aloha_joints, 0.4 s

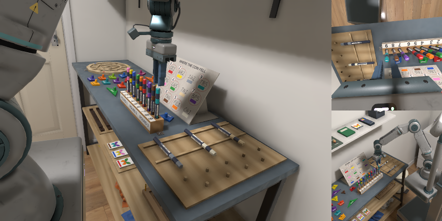R joints -22 26 29 103 -15 55 46, 413 340 183, 0 0 -100, -18 98 0, 21. Torso joints 518. Base. Camera 202 -280 391, 33 84 -43, 94 -33 7
[-0.377, 0.447, 0.501, 1.798, -0.256, 0.959, 0.798, 0.19, 0.518, 0.000, 0.000, 0.000]

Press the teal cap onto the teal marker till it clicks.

[-0.368, 0.305, 0.538, 1.836, -0.179, 1.046, 0.798, 0.54, 0.518, 0.000, 0.000, 0.000]
